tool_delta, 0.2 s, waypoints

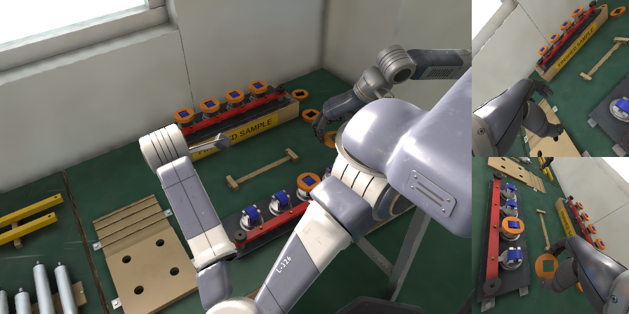R 210 657 768, 0 100 0, -99 0 14, 51, tips 15 13 124, 24 79 125, 6 79 125, -10 42 56, -22 42 51. L -164 607 578, 0 100 0, 26 0 -97, 66, tips 15 -6 125, 24 -87 126, 6 -88 125, -10 -40 66, -22 -39 60. Base. Camera 760, -6 68 73, 100 8 0

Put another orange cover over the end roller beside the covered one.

R555499498500500487485t501520497i499489498m500489498r500500500l500500500 L500500500500500500499t500500500i500501500m500501500r500500500l500500500 B500500500
